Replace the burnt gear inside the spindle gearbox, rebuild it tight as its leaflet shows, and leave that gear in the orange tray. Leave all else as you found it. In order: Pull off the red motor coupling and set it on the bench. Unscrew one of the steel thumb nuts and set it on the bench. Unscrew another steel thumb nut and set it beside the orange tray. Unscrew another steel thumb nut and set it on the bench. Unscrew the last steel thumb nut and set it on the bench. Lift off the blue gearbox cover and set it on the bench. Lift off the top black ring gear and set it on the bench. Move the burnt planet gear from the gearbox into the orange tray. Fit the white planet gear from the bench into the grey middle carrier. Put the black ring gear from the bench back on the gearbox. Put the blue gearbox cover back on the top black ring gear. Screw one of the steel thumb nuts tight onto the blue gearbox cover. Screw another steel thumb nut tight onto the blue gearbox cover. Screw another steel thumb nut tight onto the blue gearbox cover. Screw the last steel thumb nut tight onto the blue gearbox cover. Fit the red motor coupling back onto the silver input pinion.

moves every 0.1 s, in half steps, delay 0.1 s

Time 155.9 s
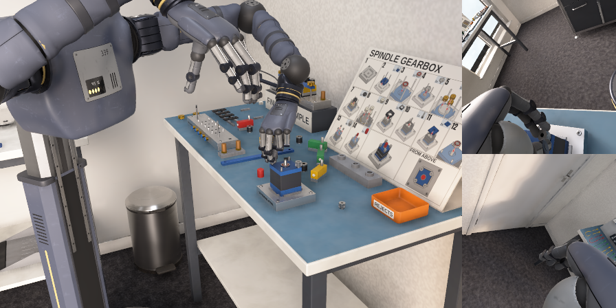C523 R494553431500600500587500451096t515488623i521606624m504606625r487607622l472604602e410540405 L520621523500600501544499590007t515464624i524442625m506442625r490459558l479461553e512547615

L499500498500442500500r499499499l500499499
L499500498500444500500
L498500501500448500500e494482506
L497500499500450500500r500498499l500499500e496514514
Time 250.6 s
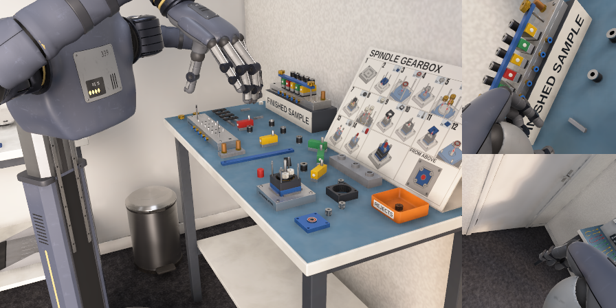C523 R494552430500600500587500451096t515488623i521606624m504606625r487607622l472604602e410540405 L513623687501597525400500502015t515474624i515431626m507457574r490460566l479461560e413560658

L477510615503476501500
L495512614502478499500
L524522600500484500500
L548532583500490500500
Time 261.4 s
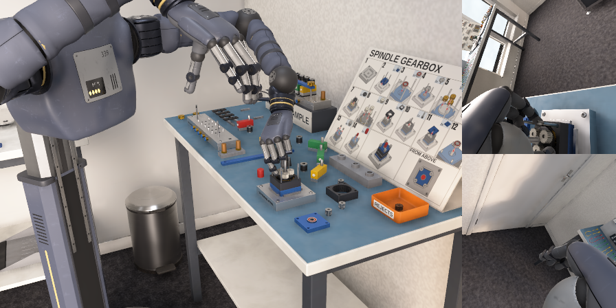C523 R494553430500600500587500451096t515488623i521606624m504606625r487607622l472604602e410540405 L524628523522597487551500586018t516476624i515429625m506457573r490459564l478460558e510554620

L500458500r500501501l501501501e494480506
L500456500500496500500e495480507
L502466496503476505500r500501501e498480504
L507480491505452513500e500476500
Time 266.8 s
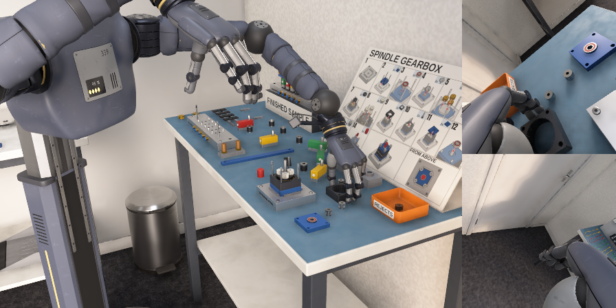C523 R494553430500600500587500451096t515488623i521606624m504606625r487607622l472604602e410540405 L562644518500600500462500593065t515493625i524412626m506414625r490460566l478461560e517561601

Lt500496500i500504500m500505500
Li500504500m500505500
Lt500496500i500504500m500505500
Li500505500m500501500
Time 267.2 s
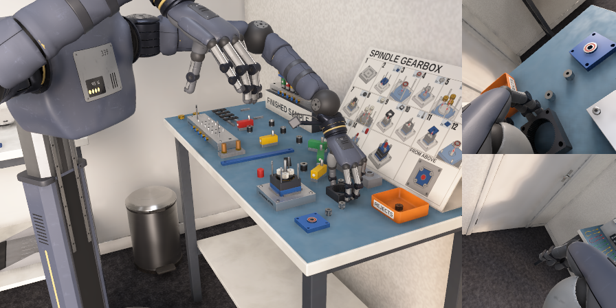C523 R494553430500600500587500451096t515488623i521606624m504606625r487607622l472604602e410540405 L563644518500600500462500593056t515489625i524417626m506420625r490460566l478461560e517561601

Lt500501500i500505500
Li500505500
Lt500497500i500501500m500502500
Lt500490499i499504499m500505499r500500498l501500498
Lt501483498i499508499m500508498r500500497
Lt501482498i499509499m500509498r500500497l501499497
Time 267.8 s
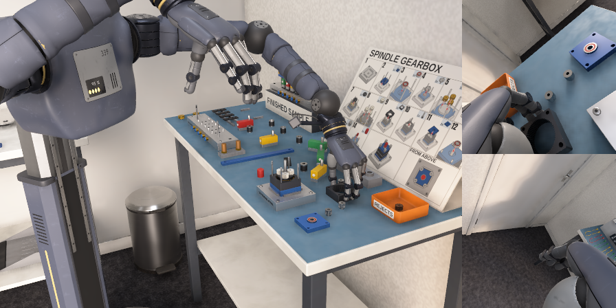C523 R494553430500600500587500451096t515488623i521606624m504606625r487607622l472604602e410540405 L563644518500600500462500593053t515489625i524421626m506421625r490460566l478461559e517561601

Lt501482498i499511499m500510498r500500497
L500490500r500500497l501500498
L500478500r500500497l500500498
L500468500i499509498r500500497l500500498
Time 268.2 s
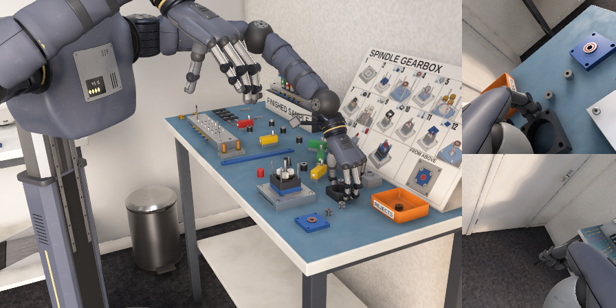C523 R494553430500600500587500451096t515488623i521606624m504606625r487607622l472604602e410540405 L562644518500600501462500593051t515488625i524422626m506422625r490460562l479460556e517560601

L500464500
L500456500r500499497l500499498e499476510
L499446498e499470510
L497428499e497466515
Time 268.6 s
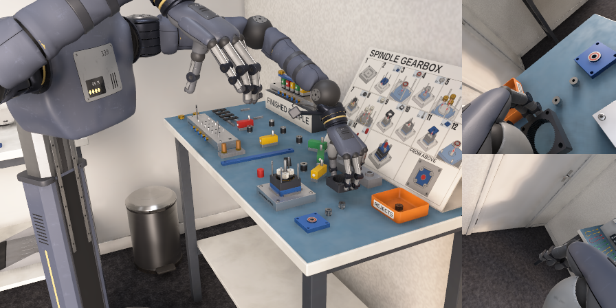C523 R494553430500600500587500451096t515488623i521606624m504606625r487607622l472604602e410540405 L563636518500600500462500593051t515488625i524422625m506422625r490460559l479460553e517557603

L491414501i499509499r500499499l500499498e493462520
L467420503e490460527
L439438503e485462534
L419464504r499499499e483470535
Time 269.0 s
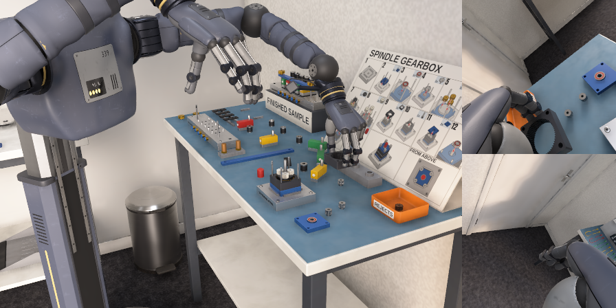C523 R494553430500600500587500451096t515488623i521606624m504606625r487607622l472604602e410540405 L559620518501600500462500593051t515488625i524422625m506422625r490458557l478458551e515548608

L407486503e484482532
L405496504499498503500e485490530
L410498504
L424504505
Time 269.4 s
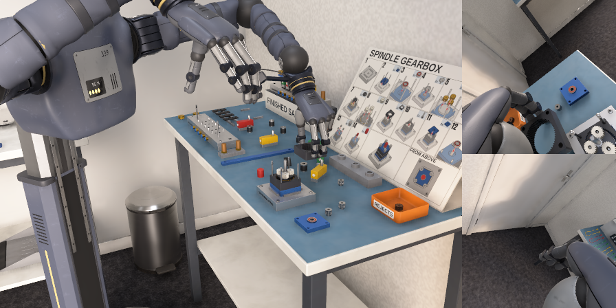C523 R494553430500600500587500451096t515488623i521606624m504606625r487607622l472604602e410540405 L540615519500600500461500592051t515488625i524422625m506422625r490458556l478458551e511544616

L444506503
L468508500
L490508499
hold
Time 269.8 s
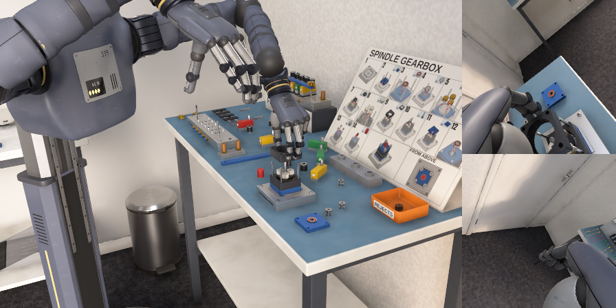C523 R494553430500600500587500451096t515488623i521606624m504606625r487607622l472604602e410540405 L528617520500600500461500592051t515488625i524422625m506422625r489458556l478458551e510545619

L500500500
hold
hold
L497506499
L499516498
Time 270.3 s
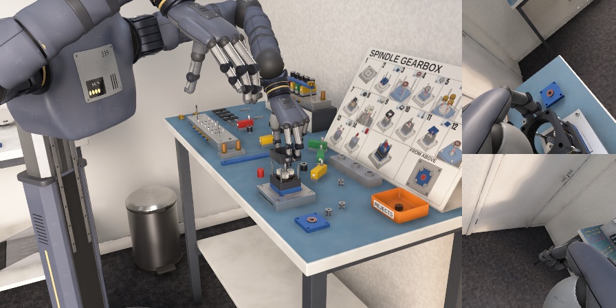C523 R494553430500600500587500451096t515488623i521606624m504606625r487607622l472604602e410540405 L527617520500600500461500592051t515488625i524422625m506422625r489458556l478458551e510545619

L499522498
L498524501
L498524501
L498522501
